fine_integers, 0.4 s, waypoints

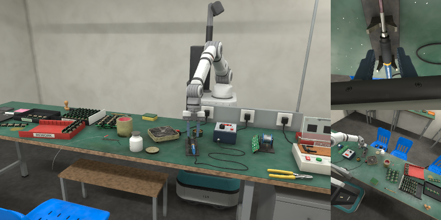R -62 -695 84, 4 -21 -98, 98 19 -1, 36. Base. Camera 87 -1833 569, -24 92 -30, 97 25 0
-6218,-69531,8425,18871,22937,-2118,3625,0,0,0

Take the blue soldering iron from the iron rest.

-6206,-70035,6069,18871,22937,-2117,3625,-2,0,1
